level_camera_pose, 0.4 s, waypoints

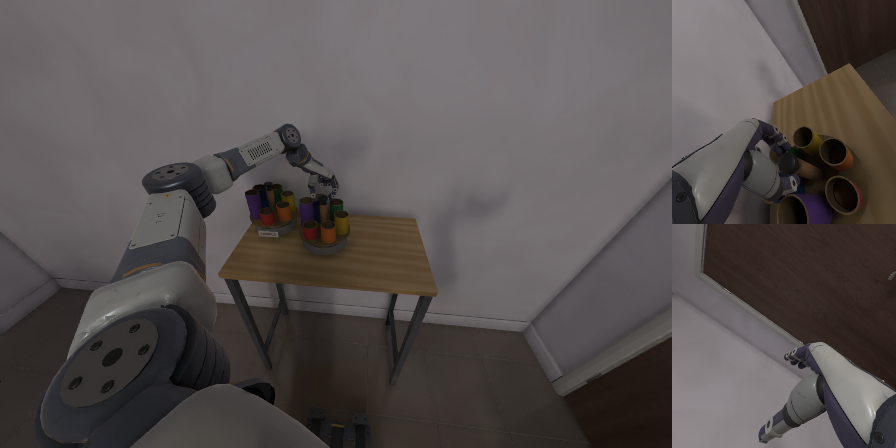R 502 175 123, 22 -10 97, 97 -5 -22, 96, tips 15 -12 123, 21 106 124, 4 106 125, -13 107 122, -28 104 102. L -44 390 675, -1 100 0, -98 -1 -21, 36, tips 16 -21 125, 24 -73 125, 6 -73 125, -10 -40 66, -22 -39 60. Head 41 37. Camera 586, 0 60 80, 100 0 0
R625544281522490597597495478096t500500500i500500500m500500500r500500500l500500500 L489597419499600500402499479036t500500500i500500500m500500500r500500500l500500500 E500500

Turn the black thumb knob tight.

L489597419500600500402500479024t500493500i500506500m500506500
